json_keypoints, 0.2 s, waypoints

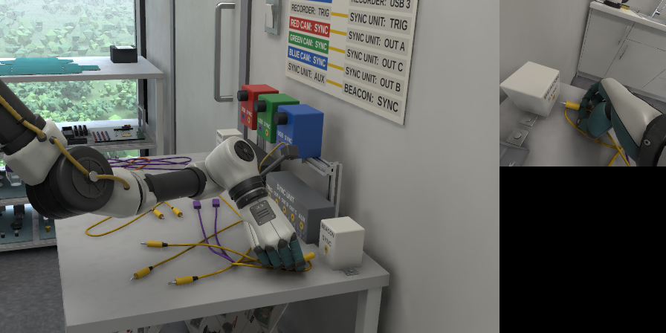R 406 -589 4, 24 -33 -91, -76 -65 3, 0, tips 17 37 106, 20 53 108, 7 45 62, -10 43 55, -22 42 50. Base. Camera -469 -888 494, 87 39 -31, 42 -91 3
{"arm": {"points": [377.7, -549.3, 113.6, 413.9, -582.1, 3.5, 398.7, -595.0, 4.2], "thumb": [16.8, 37.4, 106.1], "index": [19.6, 52.8, 108.3], "middle": [6.6, 45.3, 62.0], "ring": [-10.3, 43.2, 55.3], "little": [-22.3, 41.6, 50.3]}, "base": [0.0, 0.0, 0.000]}

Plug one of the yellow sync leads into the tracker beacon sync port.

{"arm": {"points": [378.7, -552.4, 117.6, 414.9, -585.2, 7.5, 399.7, -598.2, 8.2], "thumb": [18.0, 43.8, 102.7], "index": [20.4, 46.4, 104.7], "middle": [6.6, 45.4, 61.9], "ring": [-10.6, 42.6, 55.8], "little": [-21.9, 41.6, 50.3]}, "base": [0.1, 0.0, 0.000]}
